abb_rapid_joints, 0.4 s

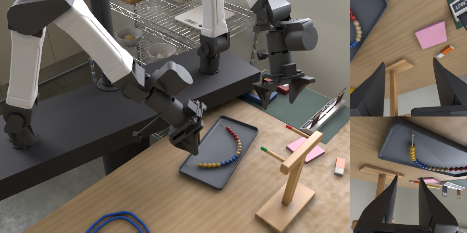R joints 58 19 127 -13 98 6, 310 62 79, 50 54 -68, -74 67 -1, 34. L joints -4 -10 134 30 83 -22, 341 317 135, 45 -9 -89, 32 95 7, 75. Camera 844 -349 749, -64 42 -64, 55 83 0
T_ROB_R: MoveAbsJ [57.7,19.4,127.1,-13.0,97.6,6.4], vmax, fine, tool0;
T_ROB_R: g_MoveTo 34.0;
T_ROB_L: MoveAbsJ [-4.3,-10.3,134.2,29.7,83.0,-22.3], vmax, fine, tool0;
T_ROB_L: g_MoveTo 75.0;

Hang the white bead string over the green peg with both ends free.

T_ROB_R: MoveAbsJ [58.4,22.8,123.7,-12.6,97.6,5.9], vmax, fine, tool0;
